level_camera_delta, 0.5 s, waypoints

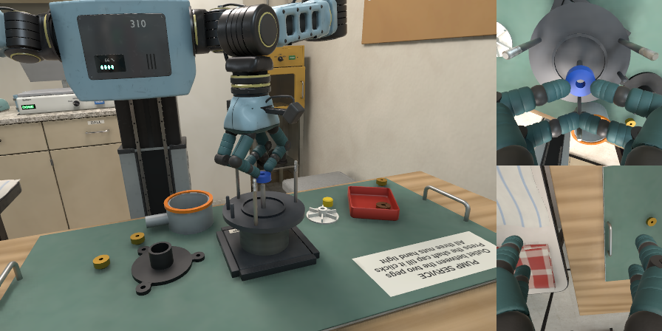R -459 79 423, 0 100 0, 99 0 17, 112, tips 19 -66 131, 19 66 131, -19 66 131, -19 -66 131. L 2 190 489, 0 100 0, -69 0 -73, 16, tips 19 17 108, 19 -15 108, -19 -5 108, -19 6 108. Base. Camera 322, -1 33 94, 100 4 0

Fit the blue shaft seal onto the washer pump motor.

R500500500 L500512500500500500485t500494497i500509494m500508495r500492495 B500500500
